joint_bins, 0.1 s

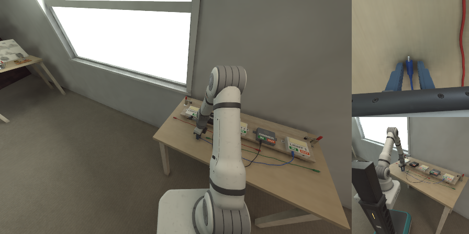R joints 4 42 113 0 24 -57, 544 -34 812, 1 0 -100, 81 -59 1, 25. Torso joints 516. Base. Camera 5 148 1551, 71 -2 -70, -2 -100 0

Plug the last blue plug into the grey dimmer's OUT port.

128 128 128 128 128 128 1 128 128 128 128
